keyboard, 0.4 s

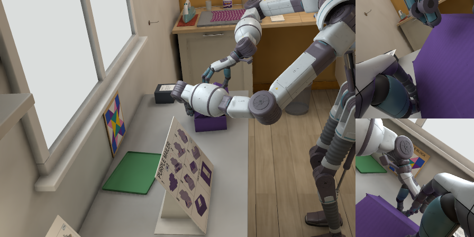R 87 935 1996, -31 95 -5, -94 -31 -13, 61, tips 21 17 153, 30 98 155, 6 98 154. L -50 1063 1982, 9 98 17, 8 16 -98, 0, tips 21 -50 153, 30 -65 155, 6 -63 154. Base. Camera 1941, -6 48 87, 99 11 0

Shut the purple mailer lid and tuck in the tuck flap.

R> a5 f21 w1 x12 thumb -1 2 0
